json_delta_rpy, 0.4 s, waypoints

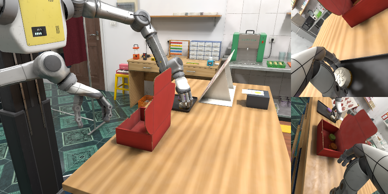R 487 -197 1018, 14 -10 -98, 58 82 0, 71, tips 11 7 134, 25 95 136, 6 94 135, -11 95 131. L 657 398 878, 14 11 -98, -58 82 1, 51, tips 13 -18 134, 25 -85 135, 7 -86 135, -12 -81 131. Base. Camera 943 -759 1366, -38 85 -35, 91 41 -1

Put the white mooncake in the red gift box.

{"right": {"position": {"x": 0.2, "y": -1.0, "z": -0.4}, "rotation": {"roll": -0.1, "pitch": -0.1, "yaw": 0.0}, "thumb": {"thumb_x": -0.1, "thumb_y": 0.7, "thumb_z": 0.0}, "index": {"index_x": 0.1, "index_y": 0.0, "index_z": 0.0}, "middle": {"middle_x": 0.0, "middle_y": -0.1, "middle_z": 0.0}, "ring": {"ring_x": 0.1, "ring_y": 0.0, "ring_z": 0.0}}, "left": {"position": {"x": 0.0, "y": 0.0, "z": 14.0}, "rotation": {"roll": -0.1, "pitch": 0.1, "yaw": -0.3}, "grip": 0.35, "thumb": {"thumb_x": 0.8, "thumb_y": -13.1, "thumb_z": -1.8}, "index": {"index_x": -0.9, "index_y": 8.7, "index_z": -0.7}, "middle": {"middle_x": 0.0, "middle_y": 6.6, "middle_z": -0.9}, "ring": {"ring_x": 0.0, "ring_y": 2.3, "ring_z": 0.0}}, "base": {"forward": 0.4, "left": 0.0, "turn_left": 0.0}}
